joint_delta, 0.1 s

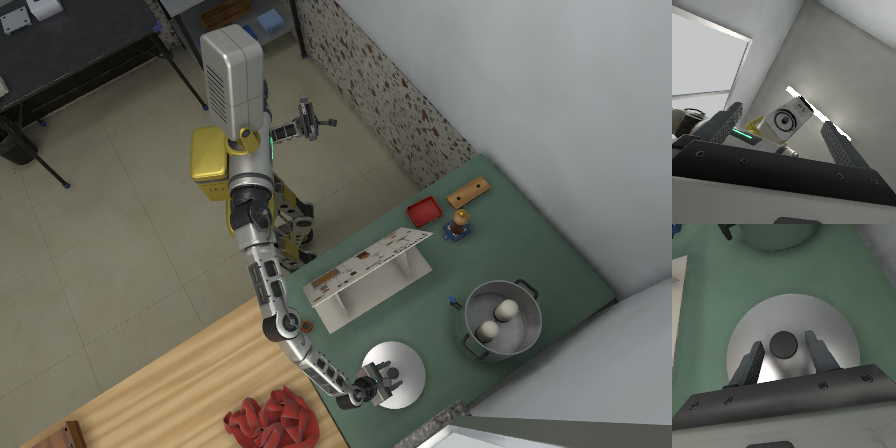R joints 34 74 -76 38 -9 54 -106, 392 -629 45, 63 30 -72, 43 -90 0, 58. L joints -32 -3 7 128 -28 82 3, 218 148 366, 10 -47 88, -10 87 47, 110. Torso joints 461. Base. Camera 354 -738 1525, -6 40 -92, 99 -8 -10

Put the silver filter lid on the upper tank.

R500498500496500501499460 B500500500
